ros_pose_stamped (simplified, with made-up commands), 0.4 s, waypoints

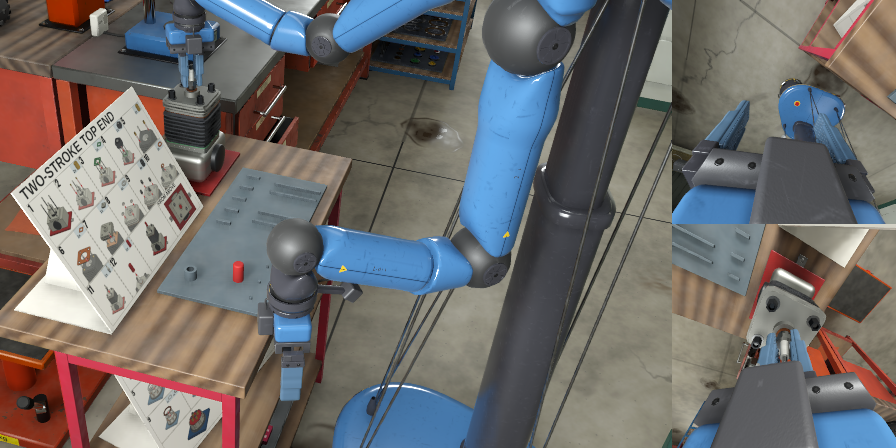R 635 -394 1031, 0 0 -100, 91 41 0, 20. L 347 347 940, 0 0 -100, 17 -99 0, 94. Base. Camera 309 1145 1775, -1 -81 -58, -100 -4 8
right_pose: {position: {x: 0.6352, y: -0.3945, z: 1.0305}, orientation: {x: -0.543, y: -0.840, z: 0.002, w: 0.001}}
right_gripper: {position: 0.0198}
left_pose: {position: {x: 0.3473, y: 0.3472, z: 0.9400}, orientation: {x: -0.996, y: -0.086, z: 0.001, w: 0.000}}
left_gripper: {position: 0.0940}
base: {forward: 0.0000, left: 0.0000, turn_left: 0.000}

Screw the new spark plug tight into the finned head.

right_pose: {position: {x: 0.6354, y: -0.3945, z: 1.0298}, orientation: {x: -0.813, y: -0.582, z: 0.001, w: 0.001}}
right_gripper: {position: 0.0000}
left_pose: {position: {x: 0.3475, y: 0.3470, z: 0.9401}, orientation: {x: -0.996, y: -0.086, z: -0.002, w: 0.001}}
base: {forward: 0.0001, left: 0.0001, turn_left: 0.000}
